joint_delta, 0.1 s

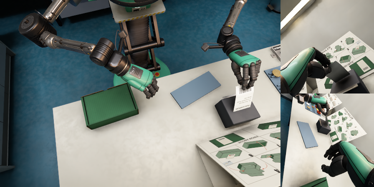R joints 74 54 -60 107 86 -60 -8, 520 -109 1005, 8 11 -99, 56 82 13, 23, tips 15 28 124, 21 65 125, 4 66 125, -13 66 121, -27 68 109. L joints 48 66 -58 115 -31 -43 99, 622 245 1010, 82 -3 -57, -57 2 -82, 0, tips 15 -42 124, 23 -53 125, 6 -52 125, -10 -40 59, -21 -39 53. Torso joints 251. Base. Camera 779 -192 1565, -39 9 -92, 27 96 -2

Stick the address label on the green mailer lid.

Rt500500500i500500500m500500500l500500500 L524518513528561496458500t502485493i499508497m499508496r500499499l500500499 B500500500
